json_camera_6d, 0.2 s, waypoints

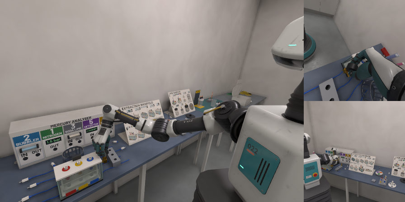R -265 284 774, -7 94 32, -24 30 -92, 17, tips 16 29 125, 24 60 126, 6 62 126, -10 40 66, -21 38 59. Base. Camera 685, 7 -94 -33
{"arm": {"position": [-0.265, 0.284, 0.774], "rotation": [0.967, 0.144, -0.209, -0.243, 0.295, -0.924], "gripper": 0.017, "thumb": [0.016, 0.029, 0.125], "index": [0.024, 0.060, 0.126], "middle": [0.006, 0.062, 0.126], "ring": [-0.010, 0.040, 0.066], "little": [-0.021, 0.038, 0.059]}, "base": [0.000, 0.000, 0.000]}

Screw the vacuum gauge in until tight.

{"arm": {"position": [-0.265, 0.285, 0.774], "rotation": [0.983, 0.121, -0.141, -0.173, 0.313, -0.934], "gripper": 0.002, "thumb": [0.016, 0.033, 0.124], "index": [0.024, 0.058, 0.126], "middle": [0.006, 0.057, 0.126], "ring": [-0.010, 0.041, 0.066], "little": [-0.021, 0.039, 0.059]}, "base": [0.000, 0.000, 0.000]}
